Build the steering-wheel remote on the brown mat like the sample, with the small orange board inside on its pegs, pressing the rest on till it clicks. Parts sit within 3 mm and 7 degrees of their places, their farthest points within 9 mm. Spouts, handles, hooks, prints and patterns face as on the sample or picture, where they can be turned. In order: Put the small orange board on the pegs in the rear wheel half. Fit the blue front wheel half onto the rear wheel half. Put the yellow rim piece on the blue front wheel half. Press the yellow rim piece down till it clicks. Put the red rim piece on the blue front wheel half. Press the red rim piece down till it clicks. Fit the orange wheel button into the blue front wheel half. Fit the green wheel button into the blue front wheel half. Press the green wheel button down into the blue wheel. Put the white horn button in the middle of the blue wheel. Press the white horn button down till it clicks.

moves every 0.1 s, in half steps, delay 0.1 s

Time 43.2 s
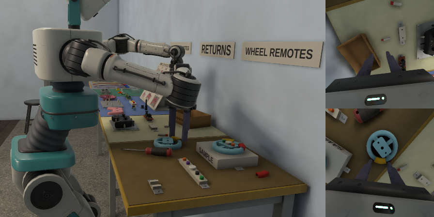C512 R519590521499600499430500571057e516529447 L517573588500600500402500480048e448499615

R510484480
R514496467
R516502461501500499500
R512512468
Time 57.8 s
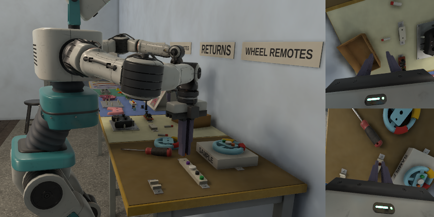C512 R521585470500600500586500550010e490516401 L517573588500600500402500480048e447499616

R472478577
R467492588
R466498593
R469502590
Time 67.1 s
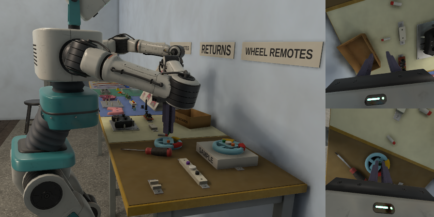C512 R508583516500600500586500551010e515529443 L517573588500600500402500480048e447499616

R503526500
R503526500
R501518499
R500516500
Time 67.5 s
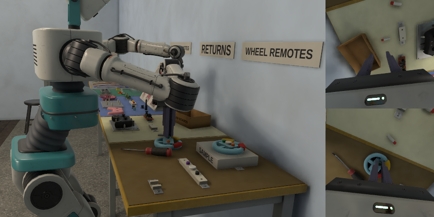C512 R509587516500600500586500551010e514531442 L517573588500600500402500480048e447499616

R500520500
R500530500
R500540500
R500540500
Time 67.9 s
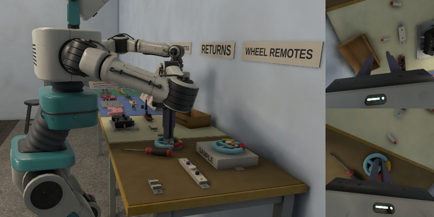C512 R509588516501600500586499551011e514532442 L517573588500600500402500480048e447499616

R500532500
R500516500
R500500500
R500498500
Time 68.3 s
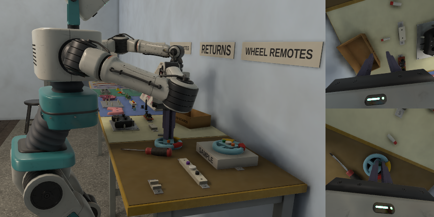C512 R509589516500600500586500551011e514532442 L517573588500600500402500480048e447500616

R500496500
hold
hold
R500500500
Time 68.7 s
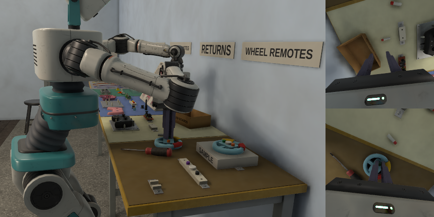C512 R509588516500600500586500551010e514532442 L517573588500600500402500480048e447499616

R500500500500500500524
hold
hold
hold
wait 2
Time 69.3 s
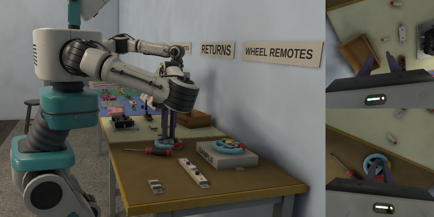C512 R509588516500600500586500551033e514532442 L517573588500600500402500480048e447499616

R500498500
R500486500
R503474503
R518482510
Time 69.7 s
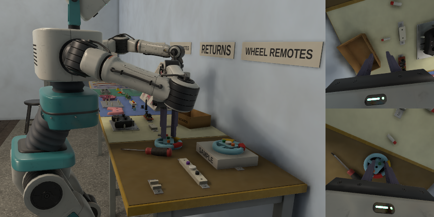C512 R509586516500600500586500551034e514531442 L517573588500600500402500480048e447499616

R532498518
R524514516
R509524505
R500532500
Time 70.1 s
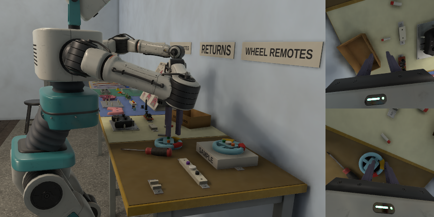C512 R513586519500600500586500551034e515531445 L517573588500600500402500480048e447499616

R499538499
R499542499
R499536499
R500514497
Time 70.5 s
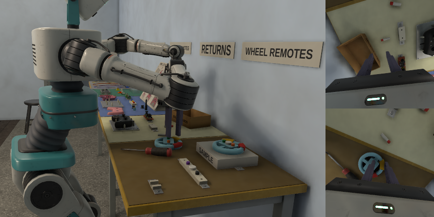C512 R513587519500600500586500551035e515531445 L516573588500600500402500480048e447499616

R500490497
R500476494
R502470489
R509482460501502499500
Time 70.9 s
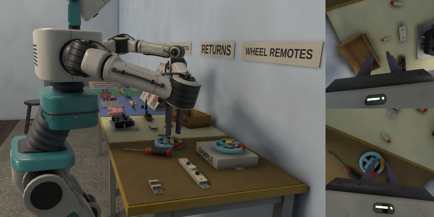C512 R513584518500600500586501551034e515530445 L517573588500600500402500480048e447500616

R516494428500504500500
R518500407500506500500
R519500400500510500500
R519500400500512500500
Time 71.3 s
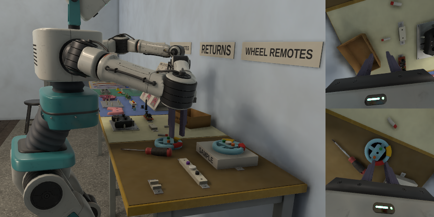C512 R517582502500600500588500547034e511527431 L517573588500600500402500480048e447499616

R521500401500510500500
R521502401499510501500
R522502399499512501500
R522500399500512500500
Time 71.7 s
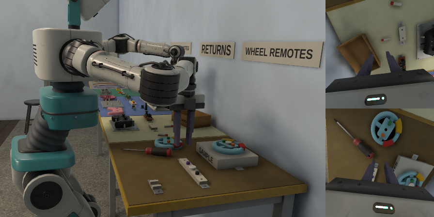C512 R521582480500600500592500540034e499521410 L517573588500600500402500480048e447499616

R521500401500512500500
R520500405499510499500
R517502414499510499500
R513510440500508500500
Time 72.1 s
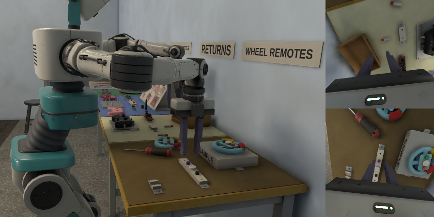C512 R524582461500600501594500533034e485513397 L517573588500600500402500480048e447499616

R506516466499506501500
hold
R501502496
R500500500
